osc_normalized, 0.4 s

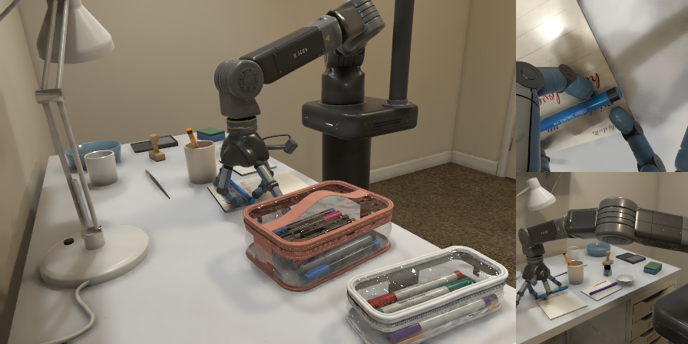R 537 351 7, 0 0 -100, 96 27 0, 28, tips 0 -22 133, 115 0 129, 0 22 133, -112 0 131. Camera 807 1006 329, -39 -86 -34, -90 43 -6

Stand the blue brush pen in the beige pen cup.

[0.003, 0.000, 0.002, 0.000, 0.000, 0.000, 0.63, 0.000, 0.000, 0.000, 0.000, 0.000, 0.000, 0.000, 0.000, 0.000, 0.000, 0.000, 0.000]
